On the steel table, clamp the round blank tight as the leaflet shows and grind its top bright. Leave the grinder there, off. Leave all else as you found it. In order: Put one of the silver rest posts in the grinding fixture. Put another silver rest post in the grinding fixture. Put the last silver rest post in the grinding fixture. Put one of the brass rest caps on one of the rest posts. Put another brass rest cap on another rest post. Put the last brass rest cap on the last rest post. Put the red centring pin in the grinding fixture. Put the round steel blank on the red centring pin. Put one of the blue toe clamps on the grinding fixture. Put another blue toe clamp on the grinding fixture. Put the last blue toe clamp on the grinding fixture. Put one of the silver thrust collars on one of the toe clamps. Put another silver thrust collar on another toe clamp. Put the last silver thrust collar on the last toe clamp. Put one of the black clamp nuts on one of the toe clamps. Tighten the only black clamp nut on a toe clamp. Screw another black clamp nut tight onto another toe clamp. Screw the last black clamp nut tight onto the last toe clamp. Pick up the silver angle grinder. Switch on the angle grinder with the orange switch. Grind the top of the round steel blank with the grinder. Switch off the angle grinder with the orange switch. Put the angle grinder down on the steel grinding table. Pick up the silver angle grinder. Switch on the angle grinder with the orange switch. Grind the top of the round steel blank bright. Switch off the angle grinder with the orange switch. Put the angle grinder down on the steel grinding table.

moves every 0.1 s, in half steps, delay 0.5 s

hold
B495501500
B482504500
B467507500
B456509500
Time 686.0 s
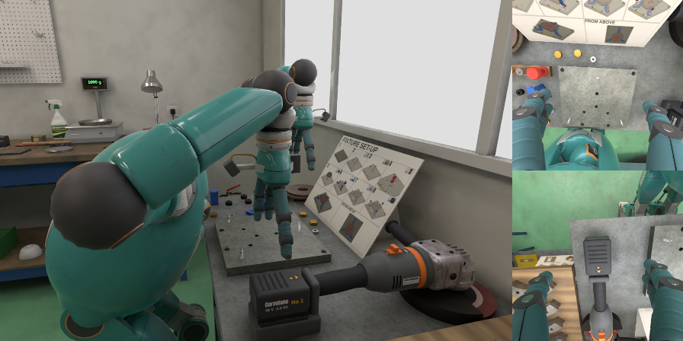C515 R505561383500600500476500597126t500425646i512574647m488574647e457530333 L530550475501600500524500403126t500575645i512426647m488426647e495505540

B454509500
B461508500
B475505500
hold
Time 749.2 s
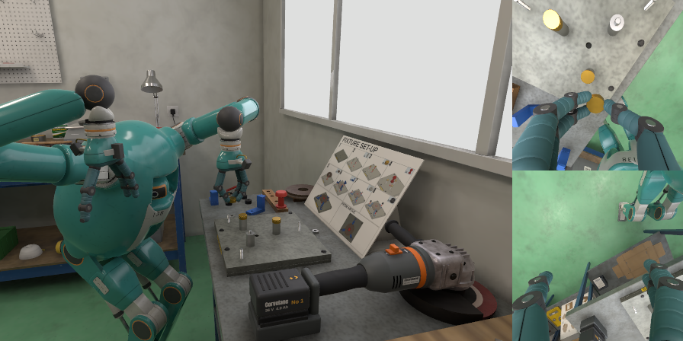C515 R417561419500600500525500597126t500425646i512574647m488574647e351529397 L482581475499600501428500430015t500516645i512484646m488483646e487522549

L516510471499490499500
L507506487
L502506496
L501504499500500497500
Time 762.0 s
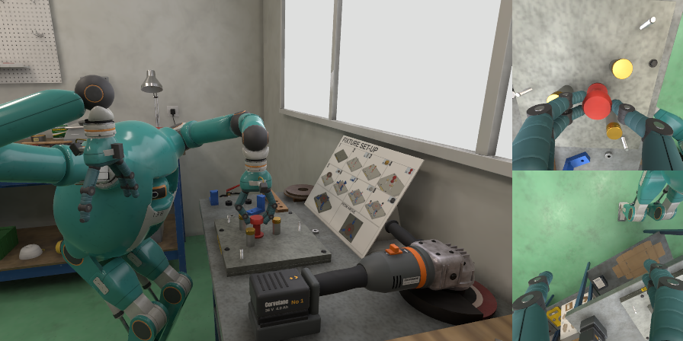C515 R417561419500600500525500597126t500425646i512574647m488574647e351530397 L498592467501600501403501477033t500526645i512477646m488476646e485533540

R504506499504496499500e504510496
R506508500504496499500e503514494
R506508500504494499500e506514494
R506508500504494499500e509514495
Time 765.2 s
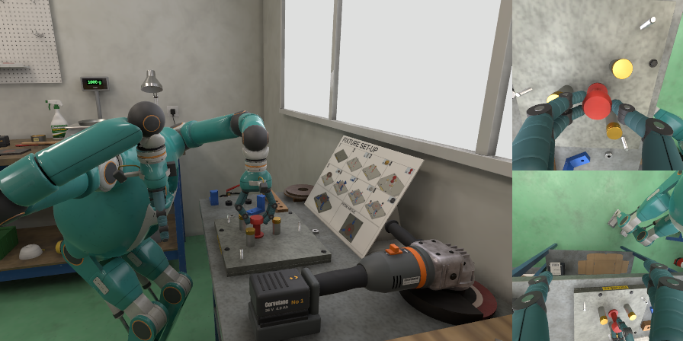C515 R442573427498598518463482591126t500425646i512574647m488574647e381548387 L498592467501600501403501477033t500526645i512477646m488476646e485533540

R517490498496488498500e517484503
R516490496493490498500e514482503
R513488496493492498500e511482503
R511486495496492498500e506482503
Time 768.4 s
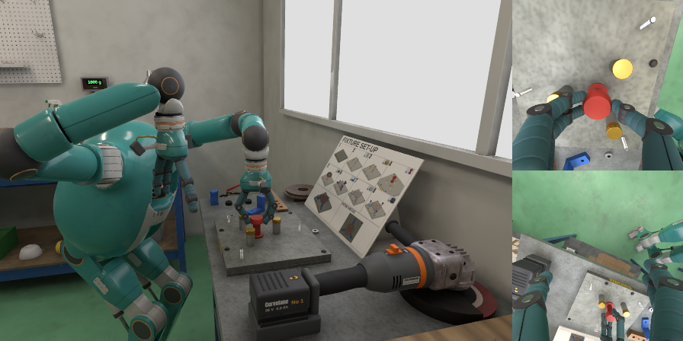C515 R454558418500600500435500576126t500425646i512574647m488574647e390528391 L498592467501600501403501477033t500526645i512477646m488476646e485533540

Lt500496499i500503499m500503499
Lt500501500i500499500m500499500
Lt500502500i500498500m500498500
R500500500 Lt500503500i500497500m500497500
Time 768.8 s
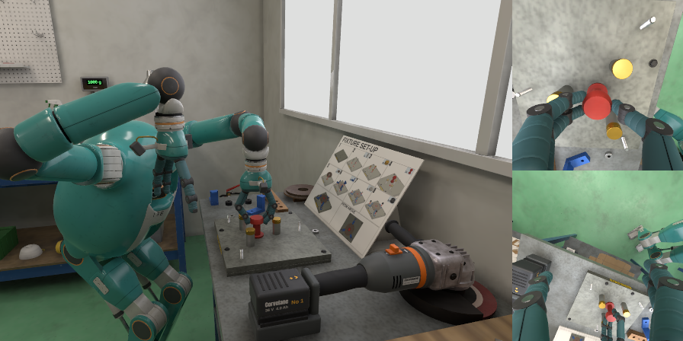C515 R454558418500600500435500576126t500425646i512574647m488574647e390528391 L498592467501600501403501477033t500526645i512477646m488476646e485533540

Lt500505500i500494500m500495500
Lt500506500i500494500m500495500
Lt500503500i500495500
hold
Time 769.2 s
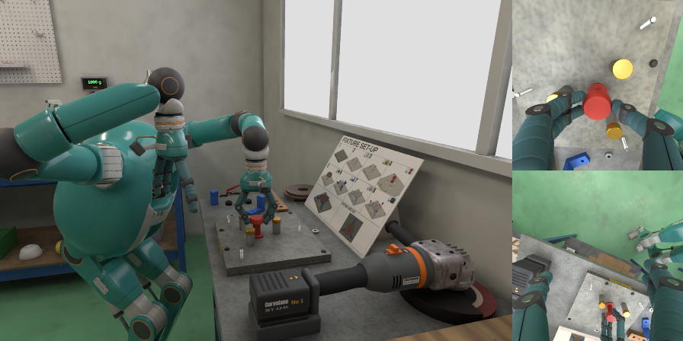C515 R454558418500600500435500576126t500425646i512574647m488574647e390528391 L498593467501600501403501477037t500529645i512475646m488474646e486533540

hold
R503502503500498500500t500506500i500494500m500494500 L500496500
R511504517499492499500t500512500i500488500m500488500 L501486501
R524508537497482497500t500511500i500489500m500489500 L505474509500498500500
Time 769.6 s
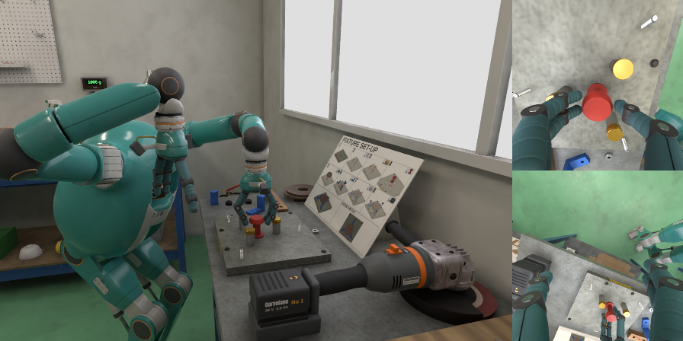C515 R454558418500600500435500576126t500425646i512574647m488574647e390528391 L498593467500600501403501477048t500534645i512469647m488469646e486534540

R544514563494470494500t500509499i500490499m500490499 L515462530498492504500
R557520584492460491500t500507500i500489500m500489500e573492510 L527456554497484508500t500499500
R565520595492454488500t500506500i500489500m500489500 L540460583495476513500t500493499i500505499m500505499
R567518599493452487500t500506500i500488500m500488500 L548468606493472515500t500497500i500503500m500503500
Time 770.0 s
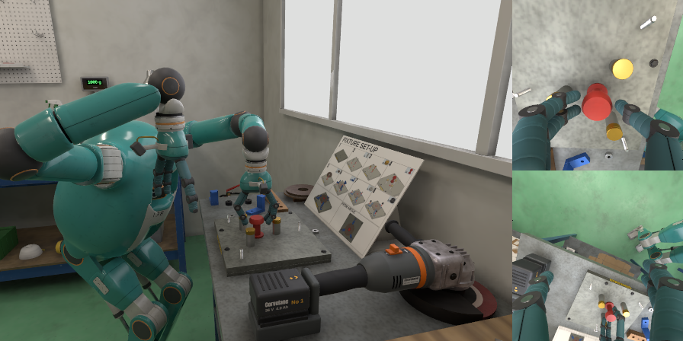C515 R454558419501600500434500575124t500429646i512570647m488570647e390528391 L498592467500600501403501477049t500534645i512468647m488468646e486533540

R567518599496452487500t500507500i500489500m500489500 L552482616491470517500t500492499i500507499m500506499e535494624
R568514601498450486500t500507500i500489500m500489500 L553492617491470517500t500501501i500500501m500499501
R567512599499450484500t500508500i500488500m500488500 L555496619491470517500t500501501m500499501
R568514598499452484500t500509500i500488500m500488500e578502544 L555500619491468517500i500498501
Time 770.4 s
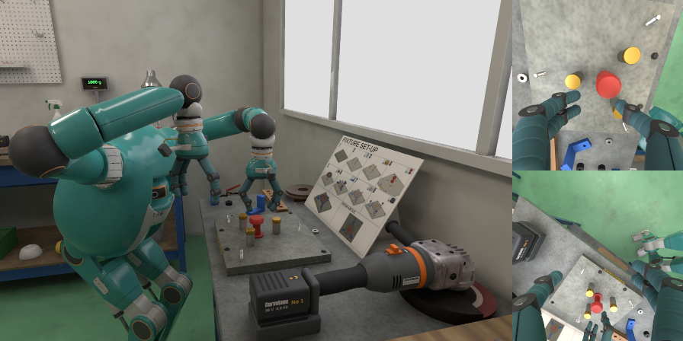C515 R466562436508600496415509552095t500442646i512554647m488554647e406526394 L503583478495600498406495466046t500532645i512468646m488469646e490529552

R568514598498452486500t500509500i500489500m500489500e576500552 L555500619491468517500
R567512599499450484500t500509500i500495500m500495500 L555500619490470515500
R568516598502450484500t500509500i500496500m500496500 L555500619487470512500
R567520597503452486500t500512500 L552502619488468511500
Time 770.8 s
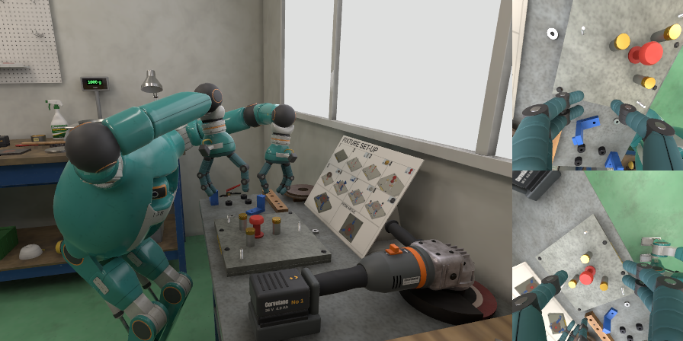C515 R479565456517598497404518521076t500449646i512542647m488542647e422527399 L513581501486598490416483449039t500528645i512472646m488472646e496529573

R567522597505452487500t500503499i500495499m500495499 L552502619486468511500e472510584
R568524595507452487500t500501500i500499500m500499500 L555500619486470511500e470510573
R568526595507452487500t500503499i500498499m500498499 L553502617486470511500e470512561
R568526592509452486500t500512498i500493499m500493499 L551508615486470508500e475512552
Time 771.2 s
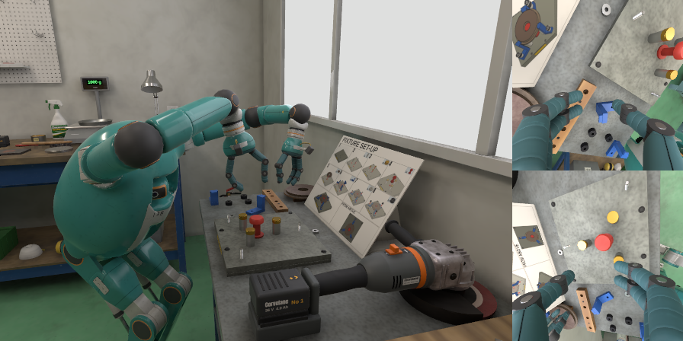C515 R496569481529596507406529481053t500461646i512531647m488531647e443529413 L526581530478594475435467431042t500530646i512471647m488471647e494534603

R568526592510452488500t500504500i500501500m500501500 L547516607487472507500
R568524592509452489500 L541524596487474507500
R566528589509454489500 L537534586489476505500
R561530585509456489500 L532534572490480504500
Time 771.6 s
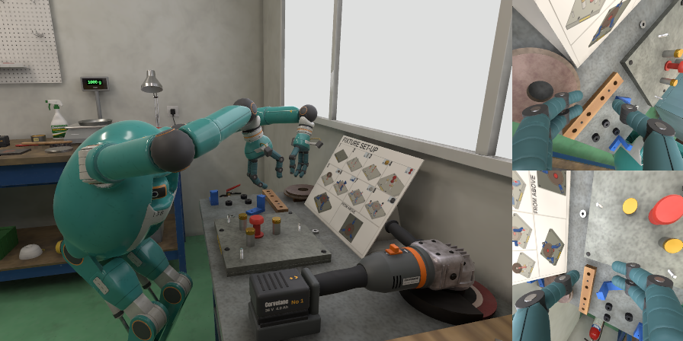C515 R509573500532593520420537454046t500465646i512528647m488528647e453533423 L536580553478590462454456423042t500530646i512471647m488471647e489536617

R556532576509460492500 L523526550493486501500
R552534569510464493500 L513516531496492501500
R549534564510466496500 L505506514
R544530555509472497500
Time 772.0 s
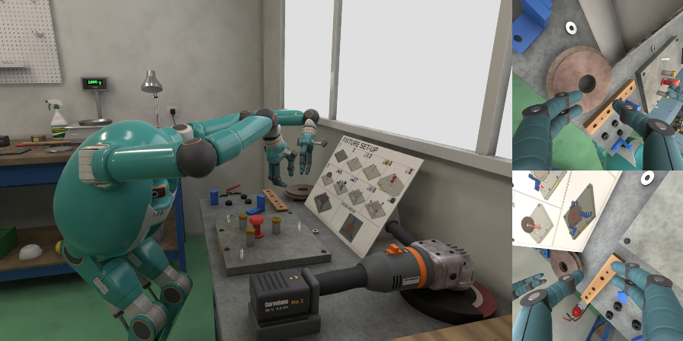C515 R523578521528588537445547431040t500471645i512528646m488528646e463541438 L546585575482584448473445421042t500530646i512471647m488471647e485539626

R530522540507480496500
R519512523504488496500
R510504510
hold
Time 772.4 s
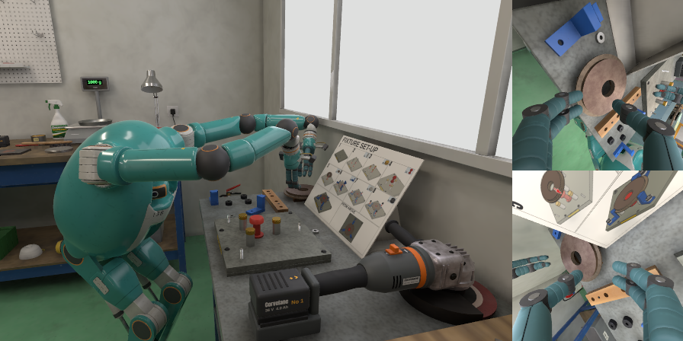C515 R535585538520584551469555422042t500470645i512529646m488529646e469548457 L550589585486581443481441422042t500530646i512471647m488471647e484543628

R501500499500500500500
hold
hold
R496508501500504500500 L500508500
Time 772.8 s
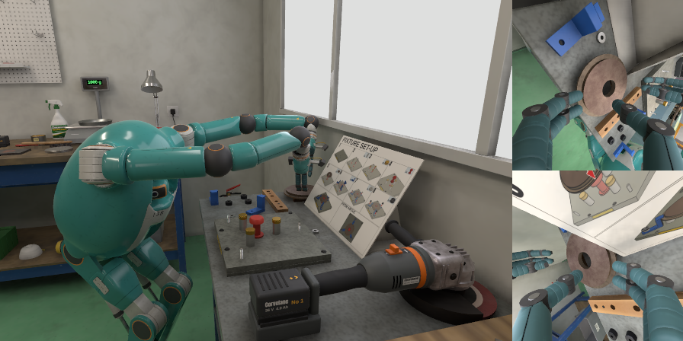C515 R541589546514581557481558421042t500470645i512529646m488529646e469551474 L550589585486581443481441421042t500530646i512471647m488471647e484544628

R493518504500506500500 L501518499
R489528505500506500500 L500528497
R486532508500508500500 L500530497
R490534507 L500532497
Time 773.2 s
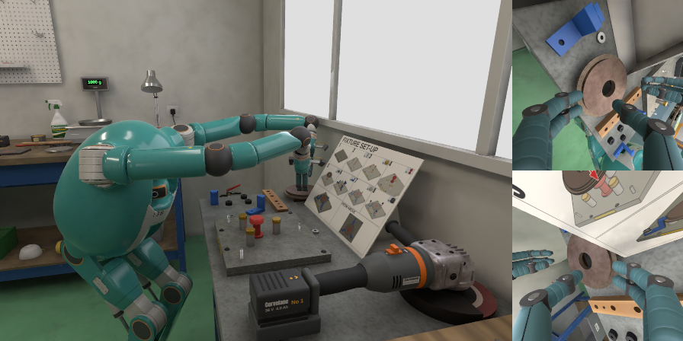C515 R541589547514581557482559421042t500470645i512529646m488529646e469551475 L550589585486581443481441421042t500530646i512471647m488471647e484544628

R494532506500504500500 L500534497
R497534503500502500500 L499536499
R500532503 L499532499
R503526506 L497524494
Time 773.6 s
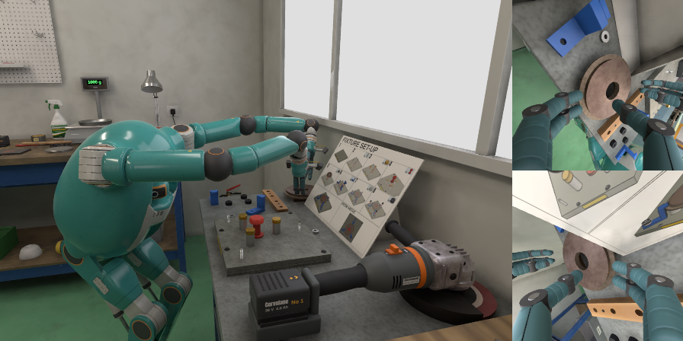C515 R539594548516581556478558422042t500470645i512529646m488529646e469553472 L550594585486581443481441421042t500530646i512471647m488471647e484545628

R503516509 L497516489
R503508511 L497508489
R504504510 L496504490
R503500511 L496502490
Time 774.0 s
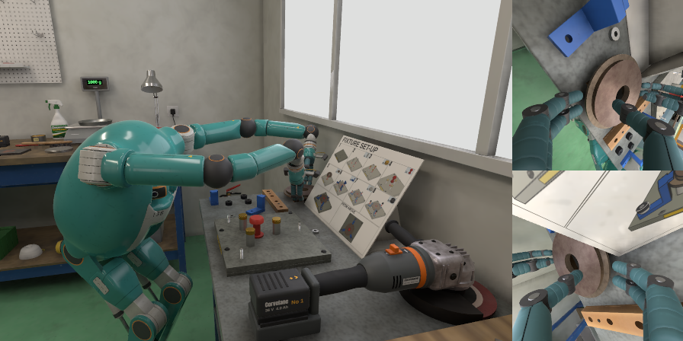C515 R538602549518581556476558422042t500470645i512529646m488529646e469559469 L550602584486581443481441421042t500530646i512471647m488471647e485549628

R503498509 L497500491
hold
R501500501
hold
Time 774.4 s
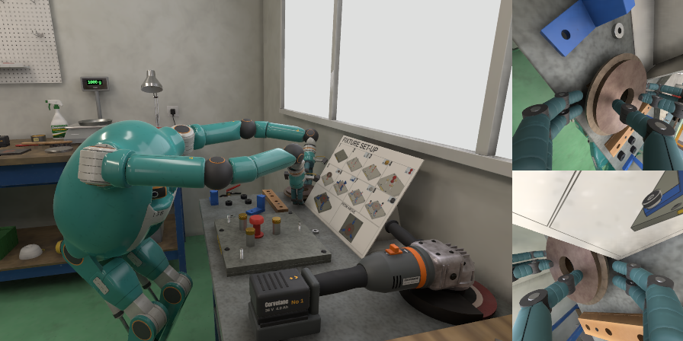C515 R538604550518581556476558422042t500470645i512529646m488529646e469560472 L549604582486581443481441421042t500530646i512471647m488471647e485550628

hold
R500496503 L500496500
R500492503 L499492499
R501488504 L499488496
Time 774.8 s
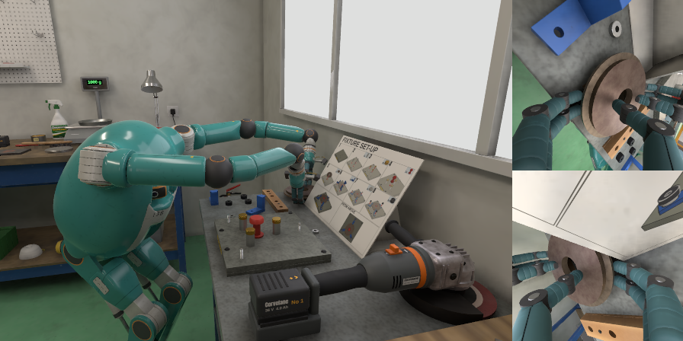C515 R539604552518581556476559422042t500470645i512529646m488529646e469559474 L549604581486581443481441421042t500530646i512471647m488471647e484549629

R501486504i500499500 L499486496
R501480504m500498500 L499482496e497482500
R500476503 L499476496i500503499m500504499e497484500
R498472504i500493499m500493499 L499472496i500506499m500507499
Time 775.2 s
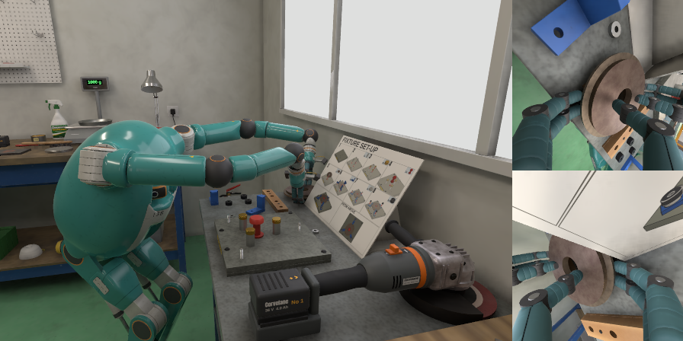C515 R539604552518581556476559422042t500470645i512529646m488529646e469559475 L549604581486581443481441421042t500530646i512471647m488471647e484549629

R497470503i500492498 L496472496i500508498m500509498
R497470503i500491498m500491498 L499470496i500509498m500510498
R499470501i500489498m500490498 L499468496i500510498m500511498
R500472503i500489498m500489498 L499470496i500510497m500512497
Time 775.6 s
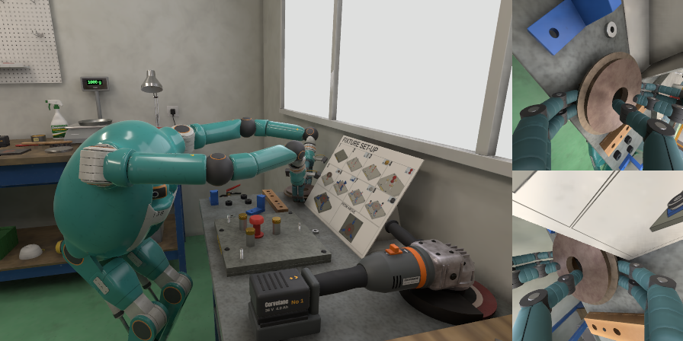C515 R539601553518581556476559423047t500470645i512534648m488534648e469557476 L549601580486581443481441421047t500530646i512466648m488465648e484547629

R498474504i500488498m500488497 L499474496i500511497m500513497
R496482504i500488497m500487497 Li500511497m500513497
R497488503i500487497m500487497 L497490494i500511498m500513497
Rm500488497 Lm500513497
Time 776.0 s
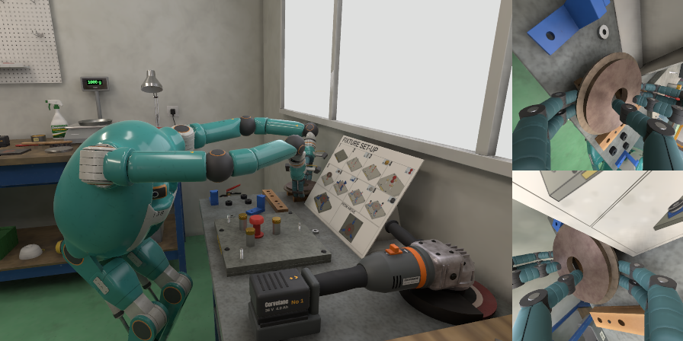C515 R539597553518581556476558422047t500470645i512534647m488534648e469555476 L549597580486581443482441421047t500530646i512466647m488465648e484546629

Ri500489498m500488498 Li500510498
Ri500489498m500488498 Lm500512498
Lm500512498
Li500509499
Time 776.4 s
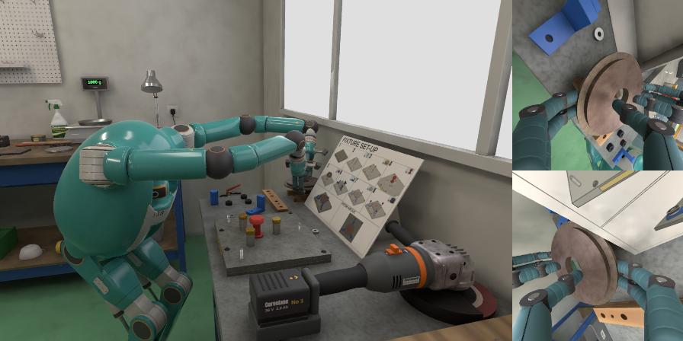C515 R539594553518581556476558422044t500470645i512531647m488531647e469553476 L549594580486581443482441421044t500530646i512469646m488468646e484544629

Li500508499m500510498
Rm500492498
R494490503i500492498 L494490494i500506499m500508499
R490486501 L490486493
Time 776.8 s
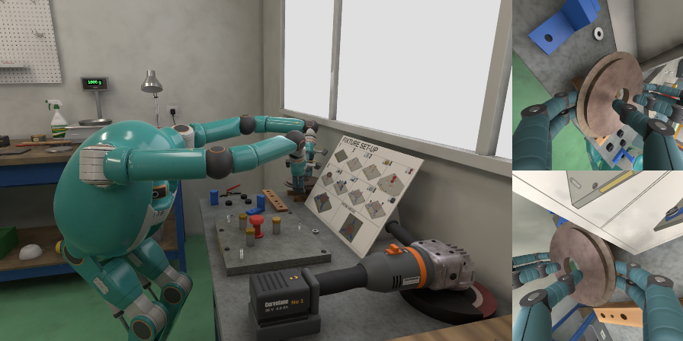C515 R540594553518581556476558422041t500470645i512528646m488528646e469553476 L549594580486581443482441421041t500530646i512472646m488471646e484544629

R483480497m500493498 L485478490
R475472494 L476470487i500505499m500507499
R466464488i500493498m500494498 L465462481
R459460481500498500500 L455458473499498499500m500507498
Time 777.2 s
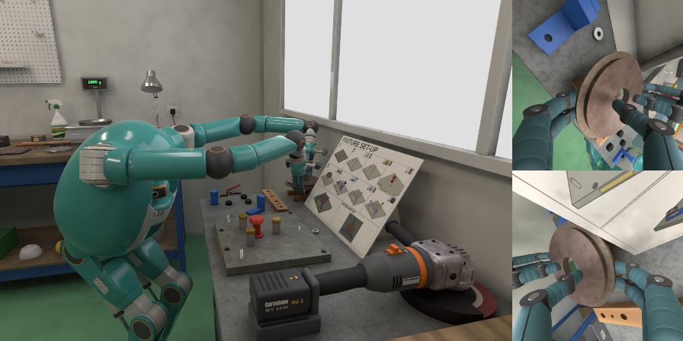C515 R540594553518581556476558422040t500470645i512528646m488527646e469553476 L549594580486581443482441421040t500530646i512473646m488473646e484544629

R454462469500496500500 L449460463499496499500i500505499
R450468456501494501500 L445466453500494500500m500507498
R451474445501490501500 L442472442500492500500i500505499
R452478435500488500500m500494499 L440476433500490500500
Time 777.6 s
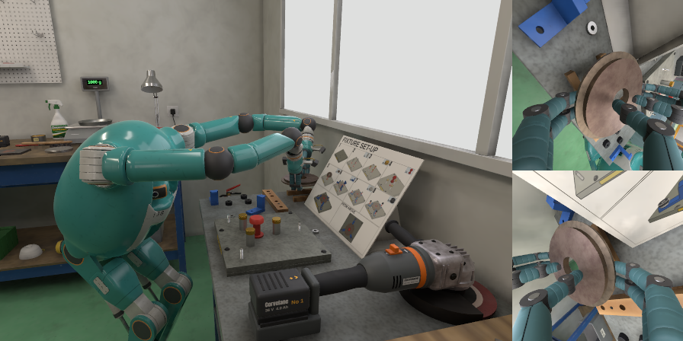C515 R536590552518581556476558422040t500470645i512528646m488527646e470552471 L545590578486581443482441421040t500530646i512472646m488472647e482543631

R451480431500488500500i500493499 L438478429500488500500i500505499m500507498
R450480429501486501500 L438480429500488500500e487482507
R454482428501486501500 L441484426500488500500i500504499m500506498e493482501
R461486424500486500500i500492498 L447486424501486499500
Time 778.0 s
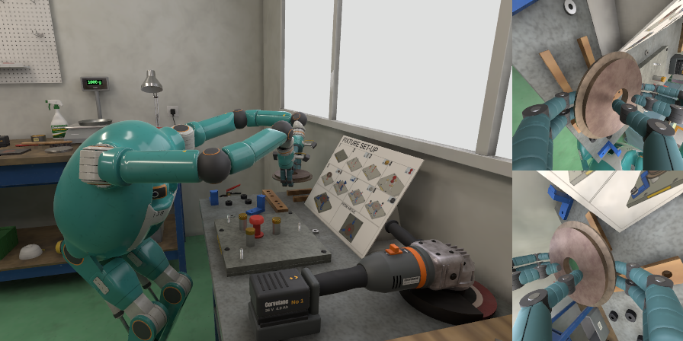C515 R526584544516581556479559422041t500470645i512528646m488528646e469551458 L534584570488581442484441421041t500530646i512472646m488472646e475539637

R468488420499486501500 L455488421500486500500m500506499
R475490416499484501500 L463490417500486500500
R482492415500484500500 L468494414500486500500
R485494412501484501500 L470492413500486500500
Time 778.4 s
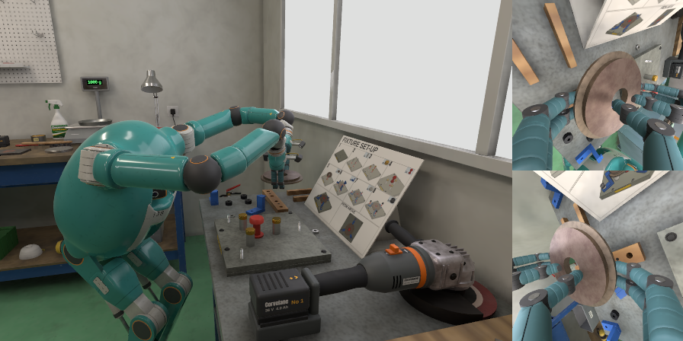C515 R515581526510581558487559420042t500470645i512530647m488529647e463552436 L520581553494581441492441420041t500530646i512471646m488472646e471534640

R485494412500484503500 L470494413500484500500e538484447
R485494412499484501500 L471494412501484499500
R484494413500484500500 L473494413501486499500
R487492413500484500500m500493498 L473496413500486500500i500506500m500508499
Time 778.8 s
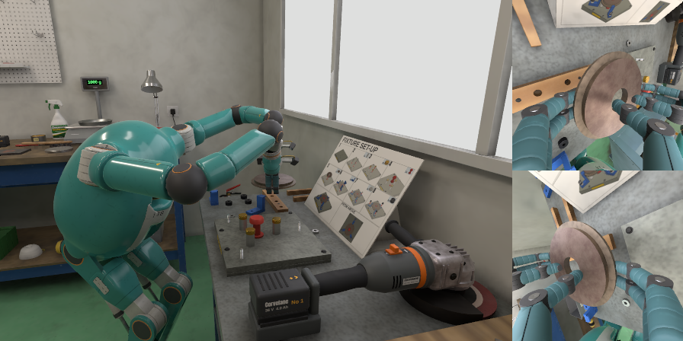C515 R510580508504581559496559419042t500470645i512529647m488529647e456554424 L512580535501581441501441419042t500530646i512471646m488470646e476534635

R487494413500484500500 L471496414500484500500
R485494415500484500500 L471496414500484500500
R484498419499486501500 L472498419501486501500i500507499e526480414
R486500425499486501500i500492497 L477500423503486500500i500507498e521480414
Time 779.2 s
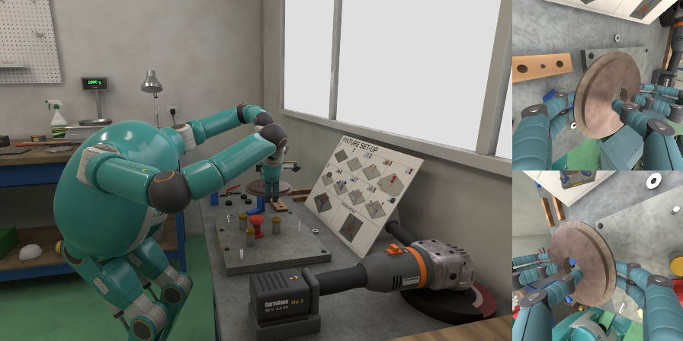C515 R507580491498581559503559419042t500470645i512529647m488529647e451555417 L507580518507581441509441420042t500530646i512470646m488470646e482531626

R486502433500488500500 L479504432501490499500e515484423
R486508442499492499500 L482508440500492500500e512494434
R489510453i500492498 L486510453500494500500m500507498
R490510463500496500500 L488510464
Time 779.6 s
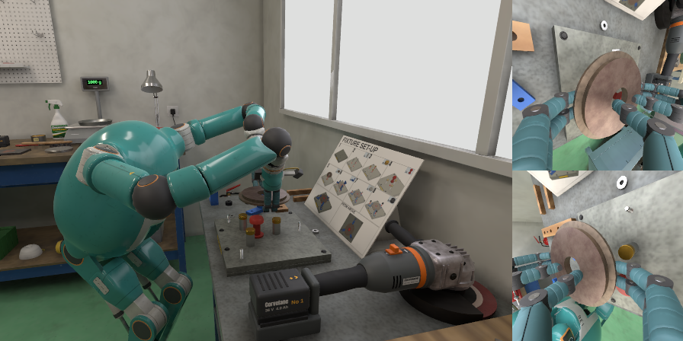C515 R504580470491581558513559420042t500470645i512529647m488529647e444555409 L500580497513581442519441422042t500530646i512470647m488471647e492528605

R492506474 L491506476500498500500
R495498483 L493500484
R497496491i500492499 L497496491
R497498497 L499498499i500505499
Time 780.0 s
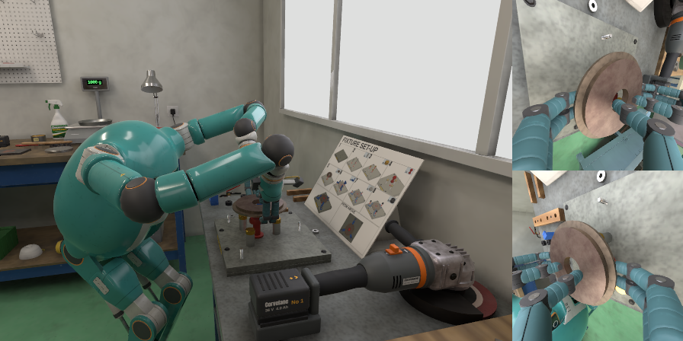C515 R502583457488581557518559421042t500470645i512529646m488529646e440556406 L497583484517581443523441423041t500530646i512472647m488471647e495527590

hold
Li500504499
Rm500494499 Lm500506499
L497496500
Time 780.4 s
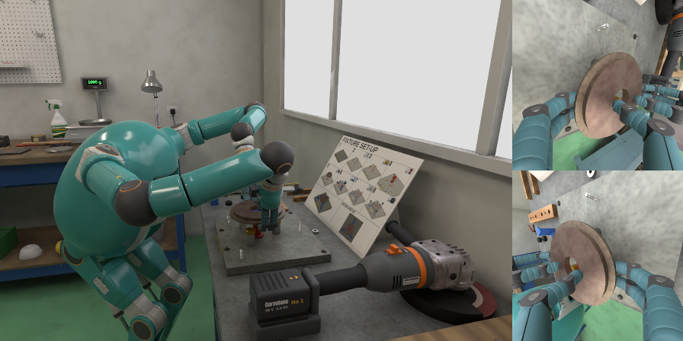C515 R501584453487581558519559422042t500470645i512529646m488529646e438556404 L496584480518580443524441423041t500530646i512472647m488472647e496528586

Lm500505499
hold
hold
R497496503 L497496503i500504498
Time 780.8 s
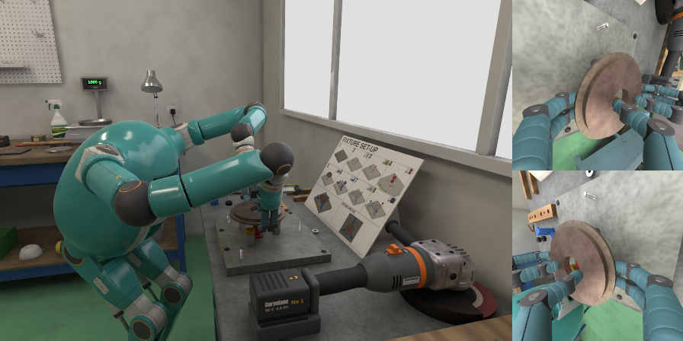C515 R501585453487581558519559422041t500470645i512529647m488529646e438556404 L496585479518580443524440423041t500530646i512472647m488472646e496528586

R496500501 L497498503
R496502501 L496502501
R496502501 L494504503i500504499m500506498
R496506501 L494506503
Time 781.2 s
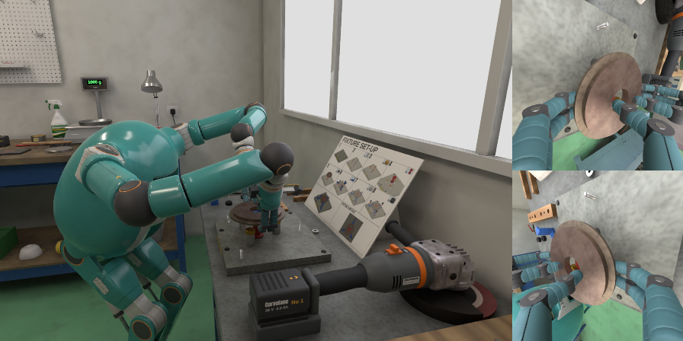C515 R501585453487581558519559422042t500470645i512529647m488529647e438556404 L496585479518580443524440423041t500530646i512471647m488471647e496528586

R496508501 L497508503
R497510500i500493498 L497512500
R500512500m500495498 L499512501
R500512500 L499512501m500507499
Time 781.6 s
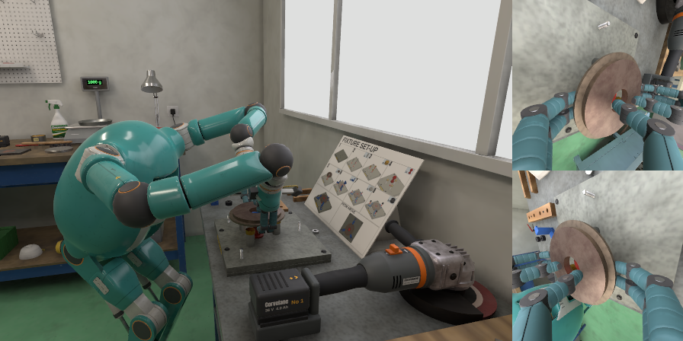C515 R500586453487581558519559422042t500470645i512529647m488529647e438557404 L495586480518580443524440423042t500530646i512471646m488471647e496528586

R499508501 L499510501i500505500
R497504500 L499504501
Ri500495499e499494499 Li500504500
hold
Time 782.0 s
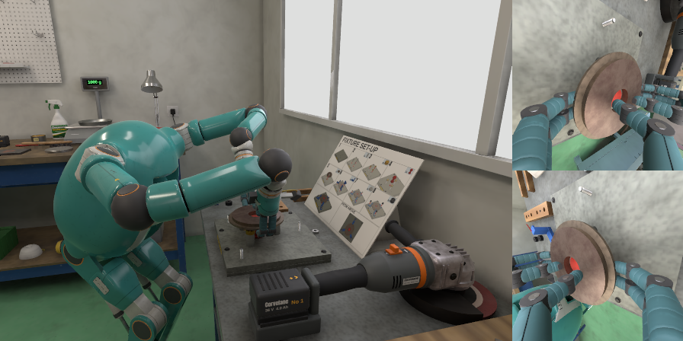C515 R500589453487581558519559422041t500470645i512529647m488529647e437558403 L495589480518580443524440423042t500530646i512471646m488471646e496530586

Ri500497500m500498500
Ri500498500m500499500 Li500502500m500504500
R500502497 L499502501
R502506496i500499500 L498508504i500501500m500503500
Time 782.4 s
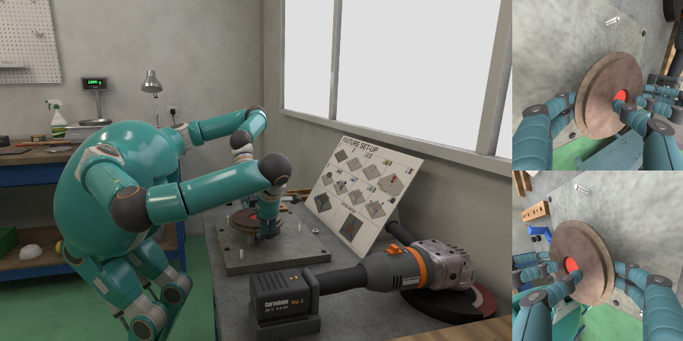C515 R500591453487581558519559422039t500470645i512526646m488527646e437559403 L495591480518580443524440423040t500530646i512472646m488472646e497532585

R503508486m500500501 L497510514
R506508475i500503500m500502501 L494508525i500498500m500499500
R506494472499500501500m500503501 L492494530m500496500
R505476476i500504500 L492478527i500498500e491476525
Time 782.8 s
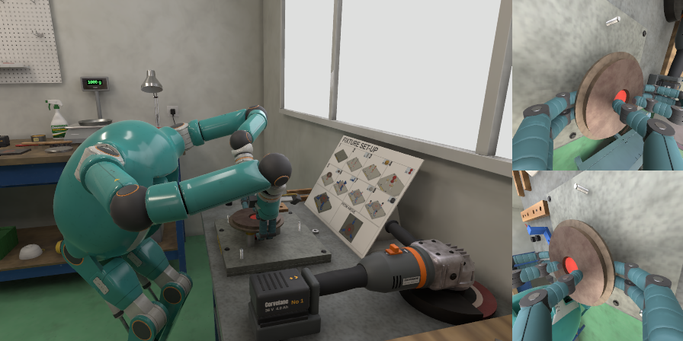C515 R500591453487581558519559422039t500470645i512526646m488527646e436559403 L495591480518580443524441423040t500530646i512473647m488473646e497531585

R503456483 L495456518
R500440489 L498440510i500499500
R500438494 L498438504
R501446499 L500448503
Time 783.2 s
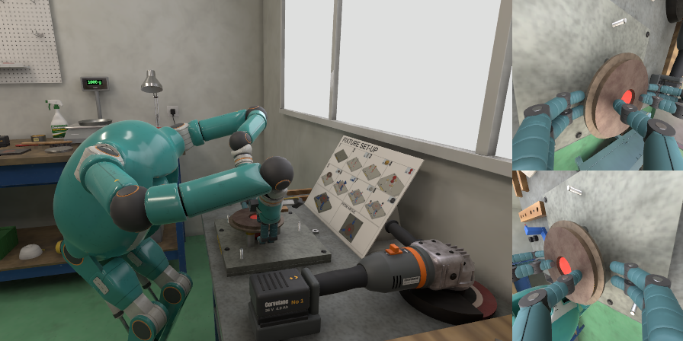C515 R501592449487581558519559422041t500469646i512526646m488527646e436559403 L494592483518580443524441423040t500531646i512473647m488475646e497532588

R500466500 L500466500
R500486500 L500484500
hold
hold
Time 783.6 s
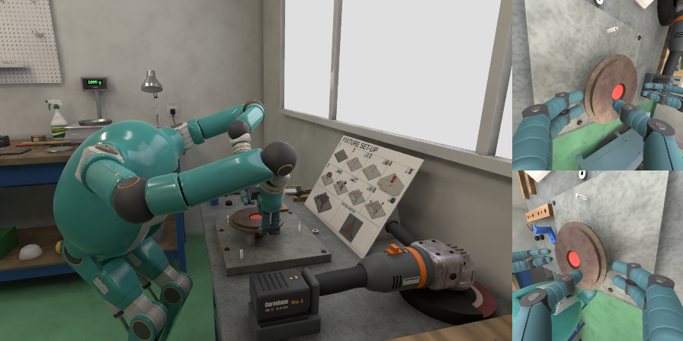C515 R502582446487581557519559421042t500469646i512529646m488529647e438555404 L493582487518581443524441423041t500530646i512471647m488472646e494526593

R499500501500502500500 L500502500500502500500t500498500i500501500
R492498497497512500500 L503504506503514500500t500496499i500502500m500502500
R482494490494528500500 L504506513506528500500t500493498i500505499m500504499
R469488482489546500500 L505510523511546500500t500500499i500501500m500501500
